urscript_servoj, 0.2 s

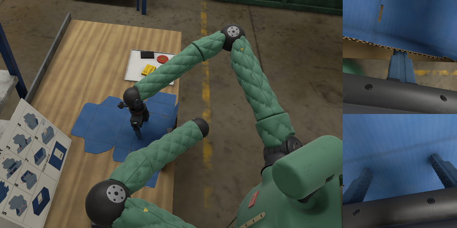R joints -55 133 46 110 116 -77 41, 689 -288 877, -21 -3 -98, 13 -99 0, 100. L joints 113 5 -101 122 77 -77 131, 522 -229 917, 43 -11 -89, 14 -97 19, 0. Torso joints 512. Base. Camera 396 520 2019, 13 -63 -76, -95 -31 10
servoj([-0.9567, 2.3263, 0.8107, 1.9247, 2.0233, -1.3399, 0.7117]) # right
rq_move(23) # right
servoj([1.9676, 0.0789, -1.7691, 2.1314, 1.3522, -1.3352, 2.2917]) # left
rq_move(255) # left
set_torso([0.512])
set_base([0.000, 0.000, 0.0000])

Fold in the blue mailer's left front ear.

servoj([-0.9637, 2.3247, 0.8061, 1.9266, 2.0226, -1.3387, 0.7079]) # right
servoj([1.9497, 0.1693, -1.7677, 2.2334, 1.3406, -1.2965, 2.3156]) # left
set_base([0.000, 0.000, 0.0004])
